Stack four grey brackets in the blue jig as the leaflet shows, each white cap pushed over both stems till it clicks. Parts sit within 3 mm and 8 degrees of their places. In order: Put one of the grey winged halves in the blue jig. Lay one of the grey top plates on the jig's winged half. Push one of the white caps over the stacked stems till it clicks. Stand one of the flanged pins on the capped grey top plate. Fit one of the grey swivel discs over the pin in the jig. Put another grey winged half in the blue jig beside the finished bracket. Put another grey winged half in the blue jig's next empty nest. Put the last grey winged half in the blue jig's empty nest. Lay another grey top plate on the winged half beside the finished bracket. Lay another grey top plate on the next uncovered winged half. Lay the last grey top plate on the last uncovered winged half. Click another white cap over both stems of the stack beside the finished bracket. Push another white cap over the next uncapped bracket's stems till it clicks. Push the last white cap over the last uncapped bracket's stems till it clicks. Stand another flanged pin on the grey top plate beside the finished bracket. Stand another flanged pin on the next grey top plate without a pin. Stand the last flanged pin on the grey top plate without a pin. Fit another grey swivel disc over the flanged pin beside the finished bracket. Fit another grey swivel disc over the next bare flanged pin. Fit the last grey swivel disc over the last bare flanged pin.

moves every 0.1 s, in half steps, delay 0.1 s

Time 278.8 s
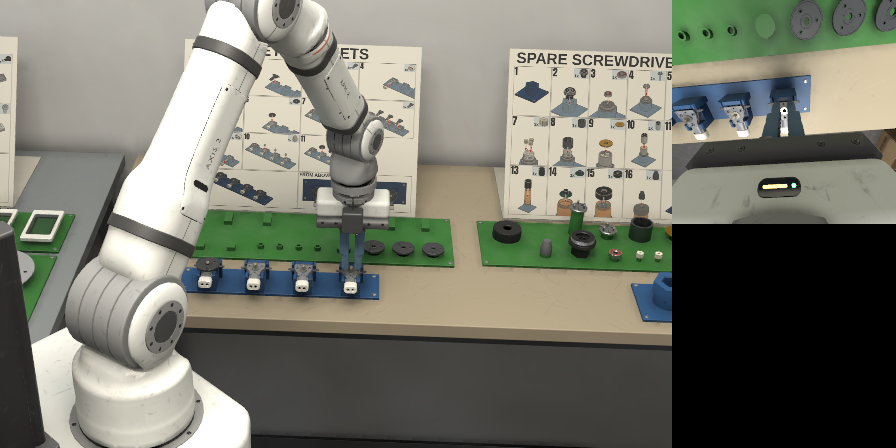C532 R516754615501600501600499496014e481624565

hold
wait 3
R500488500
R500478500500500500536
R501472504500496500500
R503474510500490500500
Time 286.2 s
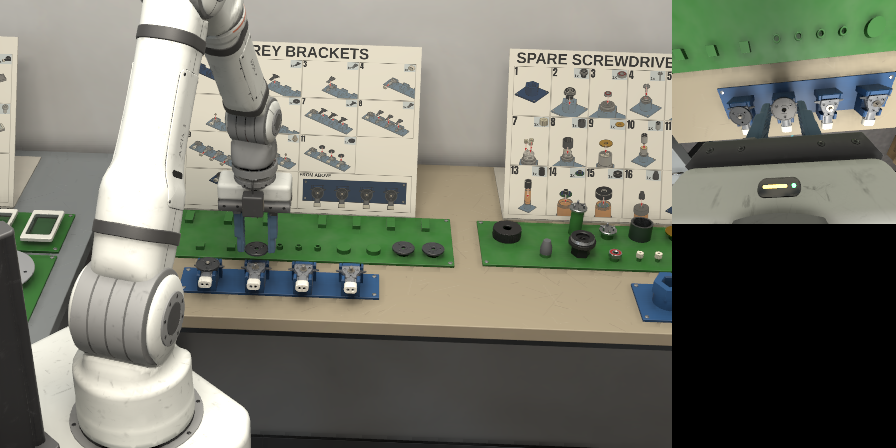C532 R478749620500600503600500495037e461616563

hold
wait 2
R499504493
R500508484
R500512480499502498500
R500514480
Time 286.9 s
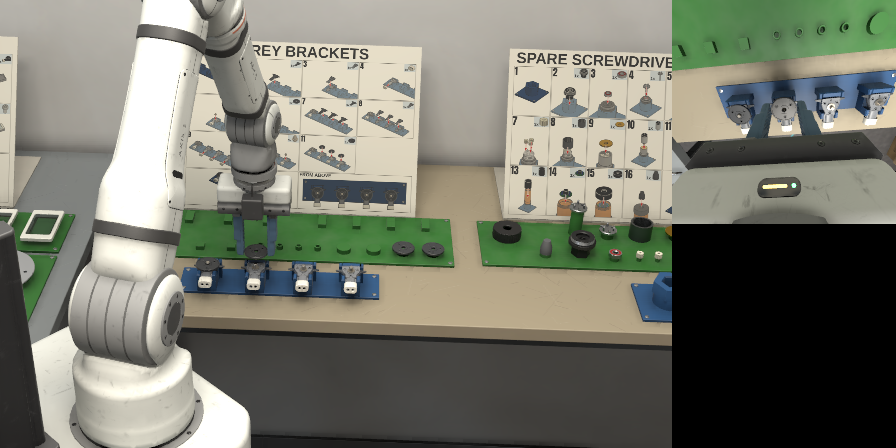C532 R478751617501600503600499495037e461616563

R499516486
R501514494
R499512498
R500510500
R500506500
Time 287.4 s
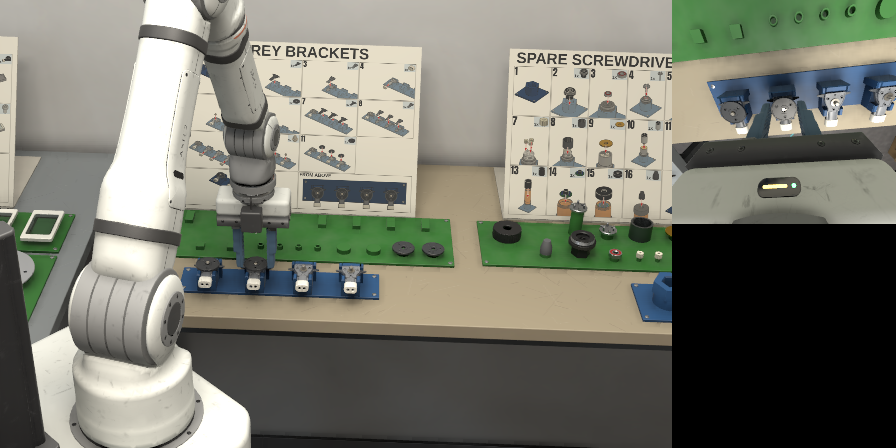C532 R477754615501600503600499494037e462618565

hold
R500500500
hold
hold
R500500500498500501510
R500500500498500501509
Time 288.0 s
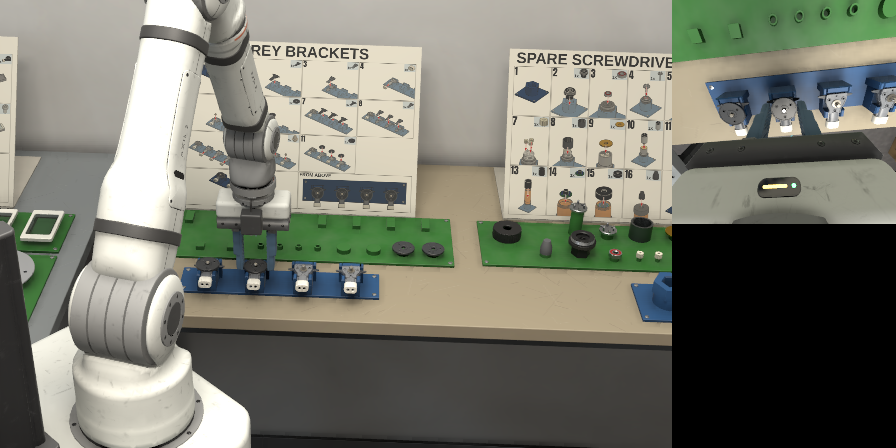C532 R477755615501600502600500494044e462618565

hold
hold
hold
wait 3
R500490500
R500480500500498500504
